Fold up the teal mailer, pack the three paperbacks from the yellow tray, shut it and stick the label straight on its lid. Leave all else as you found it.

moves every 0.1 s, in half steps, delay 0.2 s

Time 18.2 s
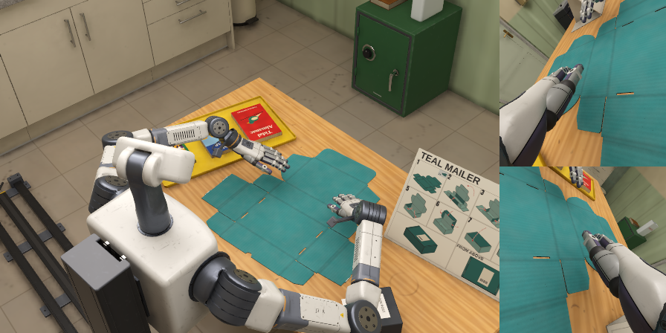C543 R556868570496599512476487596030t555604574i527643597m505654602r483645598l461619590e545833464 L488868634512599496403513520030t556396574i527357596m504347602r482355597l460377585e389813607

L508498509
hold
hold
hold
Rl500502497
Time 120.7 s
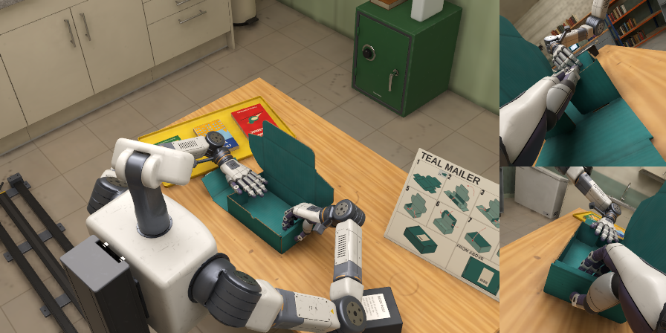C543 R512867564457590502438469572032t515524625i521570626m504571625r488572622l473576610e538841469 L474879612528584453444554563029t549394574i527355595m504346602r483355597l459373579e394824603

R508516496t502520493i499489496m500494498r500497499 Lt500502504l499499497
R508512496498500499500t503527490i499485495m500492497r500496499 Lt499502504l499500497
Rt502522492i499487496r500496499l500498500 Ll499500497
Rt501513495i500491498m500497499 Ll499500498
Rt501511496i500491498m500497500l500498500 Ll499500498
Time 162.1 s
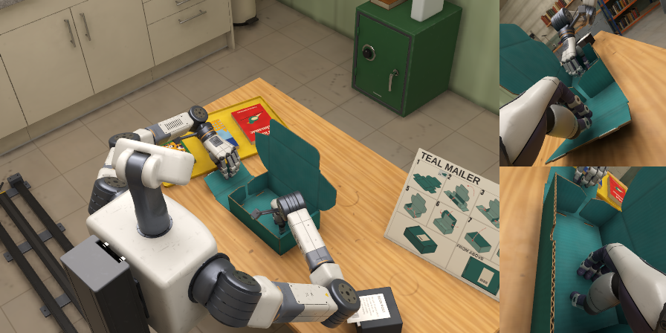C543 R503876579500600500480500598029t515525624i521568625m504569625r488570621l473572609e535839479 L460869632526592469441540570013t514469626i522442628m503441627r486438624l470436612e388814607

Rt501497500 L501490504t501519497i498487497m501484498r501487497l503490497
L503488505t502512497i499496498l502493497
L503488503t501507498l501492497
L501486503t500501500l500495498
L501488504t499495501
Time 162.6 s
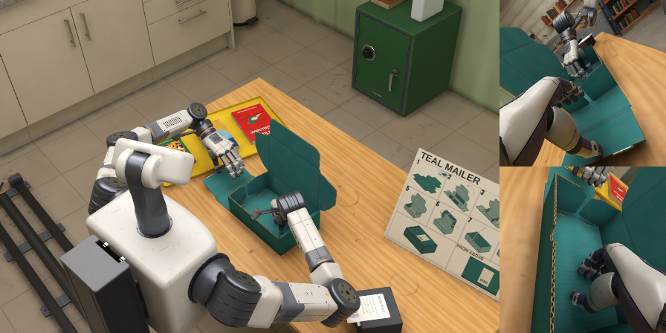C543 R502876579500600500480500598029t515524625i521569625m504569625r488570621l473572609e535839479 L460866632526592469441540570088t515506624i521403626m504404625r487404622l472408608e387813607

L500488506
Ri501502500 L500488506t500495501
L498488506
L498488508
L497488510
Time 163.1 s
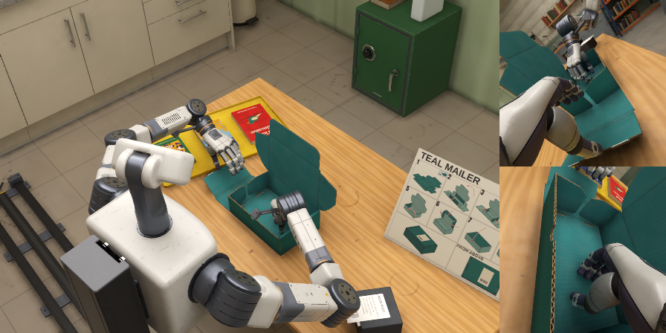C543 R502876579500600500480500598030t515524624i521569625m504569625r488570621l473572609e535839479 L460862633526592469441540570085t515504624i521403625m504404625r487403621l472403606e386811608

Ri500501501 L499490510
L497490510
L497490510
L497490510
L499492508
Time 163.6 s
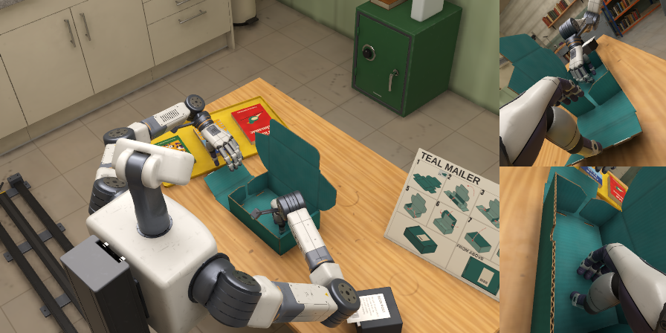C543 R503876579500600500480500598030t515524624i521569625m504569625r488570621l473572609e535839479 L459858634526592469441540570084t515503624i521403625m504404625r487403621l472403606e386810608

L500494506
L500496506
hold
hold
hold
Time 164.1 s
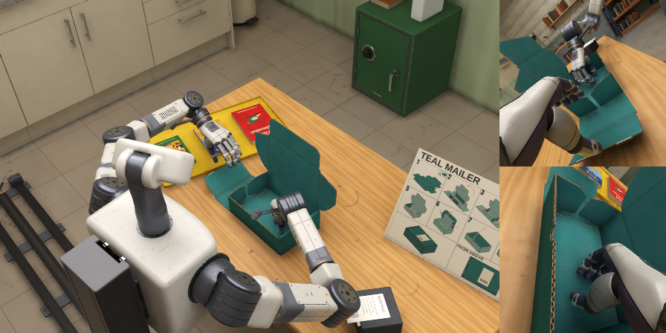C543 R503876579500600500480500598030t515524624i521569625m504569625r488570621l473572609e535839479 L458855635526592469441540570084t515503624i521403625m504404625r487403621l472403606e386809608

L498518506
L495534509
Rt500498501i500502500 L494552511
L498560506
L508556496e516516497
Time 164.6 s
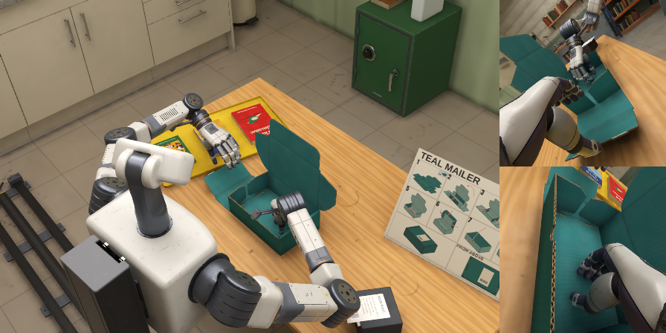C543 R503876579500600500480500598030t515524624i521569625m504569625r488570621l473572609e535839479 L457861637526591469441540570084t515503624i521403625m504404625r487403621l472403606e388811608

L515542486
L521524481
L518512483
Ri499501501 L511504491
hold
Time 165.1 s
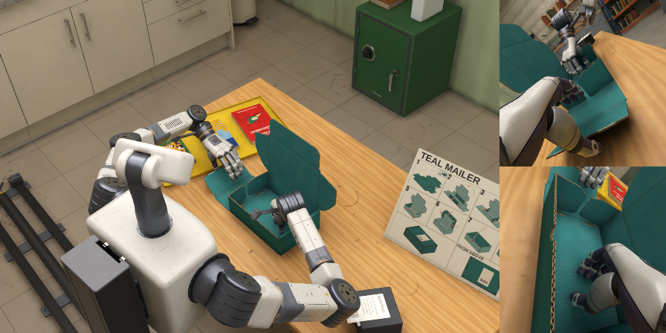C543 R502876579500600500480500598030t515525624i521570625m504569625r488570621l473572609e535839479 L459869633526591469441540570084t515503624i521403625m504404625r487403621l472403606e389814607

hold
Rt501498501
Ri500502500
Ri501502500 Lt500488500i500513500m500512500r500512500l500510503
hold
Lt500488500i500513500m500512500r500512500l500508502
Rt501497500 Lt500489500i500513500m500512500r500512500l500514501
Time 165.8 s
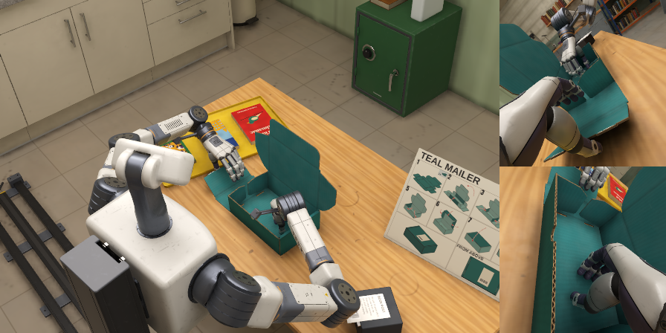C543 R502876579500600500480500598029t515525625i520569625m504569625r488570621l473572609e535839479 L460869632526592469441540570080t515501624i521406625m504406626r487405622l472405607e389814607

R501528496 Lt500489500i500512500m500512500r500512500l500513500
Lt500490500i500512500m500512500r500512500l500511500
Rt501498501 Lt500490500i500505500m500506500r500505500l500503500
Lt500492500i500505500m500506500r500505500l500505500
Lt500499499i500501499m500501499r500506500l500506500
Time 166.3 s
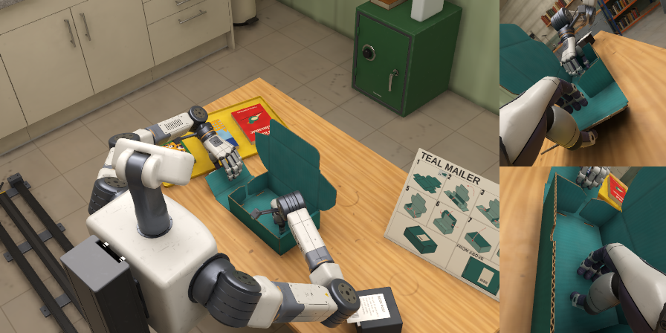C543 R502876579500600500480500598030t515524624i521569625m504569625r488570621l473572609e535839479 L460869632526591469441540570037t515481624i521429625m504428626r487428622l472426609e389814607

Lt501490497i500506498m500503498r500505500
Lt502476493i499513497m500507498r500501500l500501500
Lt502473491i499516496m500510497r500505500l500505500
Lt502480493m500508498r500505500l500505500
Lt499517505i501490503m500495502r500499500l500498500
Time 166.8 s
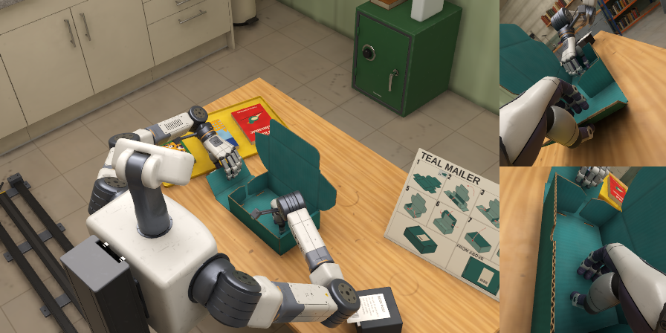C543 R502876579500600500480500598030t515524624i521569625m504569625r488570621l473572609e535839479 L460869632526592469441540570019t516469622i521437623m504434624r487433622l472431609e389814607

Lt498522507i501487504
Lt498524506i501487503
Lt499509502i500496501
Lt500499500i500501500
L501504503t501495499
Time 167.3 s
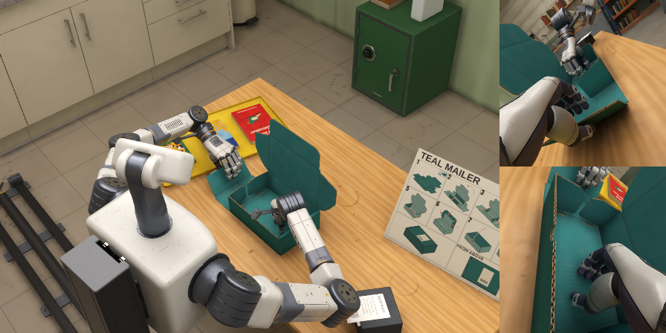C543 R502876579500600500480500598030t515524624i521569625m504569625r488570621l473572609e535839479 L460869632526591469441540570032t514479625i521430626m504433625r487433622l472430609e389814607

Ri500501501 Lt501489499i500507499m500505500r500505500l500505500
Lt500492499
Lt500499500i500506500m500505500r500505500l500506500
Li500504500m500505500r500505500l501506500
Li500504500m500505500r500505500l501506500
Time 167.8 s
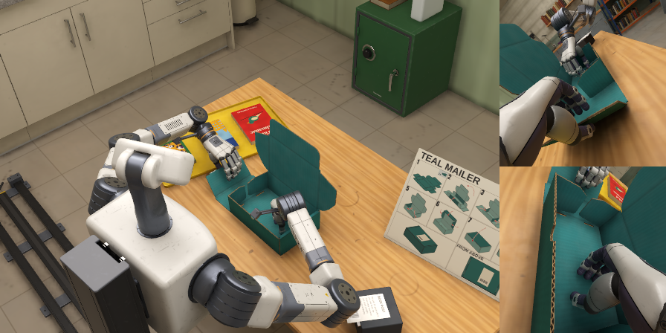C543 R502876579500600500480500598030t515524624i521569626m504569625r488570621l473572609e535839479 L460869632526591469441540570019t515471624i521437625m504437625r487437622l472434609e389814607

Ri500502500 Li500505500m500505500r500506500l500506500
Li500505500m500505500r500506500l500506500
Li500505500m500505500r500506500l500506500
Ri500502500 Li500505500m500505500r500505500
Lt500497500i500504500m500502500
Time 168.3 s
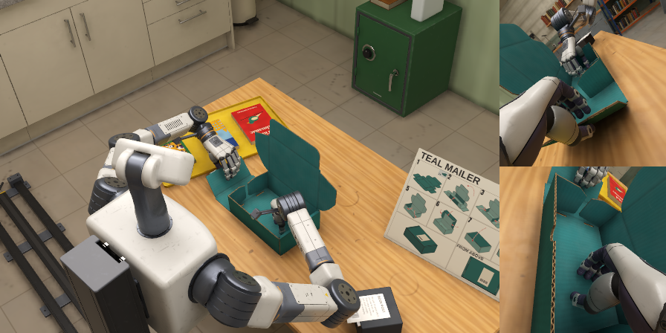C543 R502876579500600500480500598030t515524624i521569625m504569625r488570621l473572609e535839479 L460869632526591469441540570015t515473625i521444625m504444625r487445622l472443610e389814607

Lt500491498i500502499m500501499
Lt500492500i500502500m500502500
Lt501493498i500503499m500502499r500504500l500505500
Lt501490497i499506498m500503499
Lt502485495i499508496m500504498
